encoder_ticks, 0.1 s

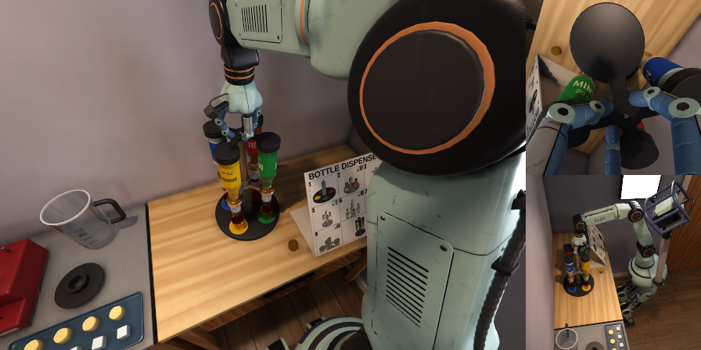R joints -6 10 83 -1 76 5, 481 52 376, 5 1 -100, 100 2 5, 26, tips 0 -8 144, 25 13 145, -24 13 145. Torso joints 282. Base. Camera 45 179 712, 63 -26 -73, -39 -92 0
1975,2160,2997,2040,2916,2108,26,0,-8,144,25,13,145,-24,13,145,282,0,0,2048

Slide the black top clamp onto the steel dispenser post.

1976,2163,3001,2039,2911,2106,11,0,2,138,1,3,134,-1,3,134,282,0,0,2048
